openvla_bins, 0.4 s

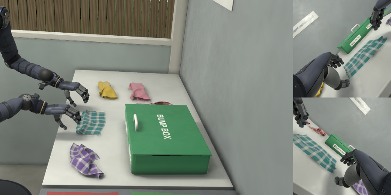R -341 118 1634, 47 80 38, 87 -49 -5, 53, tips 15 12 124, 21 81 125, 4 81 125, -13 81 121, -27 83 109. L -343 26 1848, 45 84 29, -86 32 41, 52, tips 15 -13 124, 21 -80 126, 4 -80 126, -13 -81 122, -28 -83 109. Base. Camera 832, 8 -92 -39

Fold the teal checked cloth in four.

132 119 100 132 117 147 140 128 128 128 128 128 128 128 128 128 128 128 128 128 128 128 137 116 111 128 155 171 139 128 128 128 128 128 128 128 128 128 128 128 128 128 128 128 128 128 128
